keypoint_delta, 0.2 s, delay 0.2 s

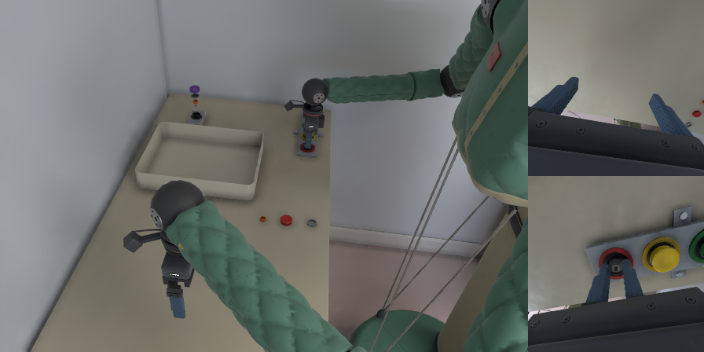R 202 966 1308, 0 100 0, 11 0 99, 21. L -114 727 516, 0 100 0, 12 0 99, 110. Base. Camera 1803, 3 65 76, 100 -4 0

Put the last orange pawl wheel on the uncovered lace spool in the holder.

R488473472499500499499500499 L500500500 B500500500
